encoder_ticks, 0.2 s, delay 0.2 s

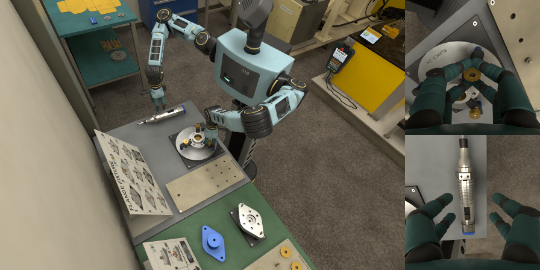R joints 48 94 -72 132 -104 71 -28, 317 -349 101, 0 0 -100, -36 -93 0, 59, tips 19 -38 131, 19 38 131, -19 37 131, -19 -38 131. L joints 105 5 -129 121 -96 51 153, 279 11 67, 0 0 -100, 76 65 0, 0, tips 19 4 130, 19 -7 130, -19 -6 130, -19 6 130. Torso joints 804. Base. Camera 845 428 1079, -45 -38 -81, -69 72 5
2599,3119,1225,3547,860,2852,1724,59,19,-38,131,19,38,131,-19,37,131,-19,-38,131,3243,2109,585,3424,956,2624,3787,0,19,4,130,19,-7,130,-19,-6,130,-19,6,130,804,0,0,2048

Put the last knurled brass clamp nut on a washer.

2601,3120,1227,3549,862,2854,1724,59,18,-38,131,19,38,131,-19,38,131,-19,-38,131,3265,2088,568,3422,974,2596,3142,0,19,-3,125,19,7,123,-19,8,122,-19,-8,123,803,0,0,2048
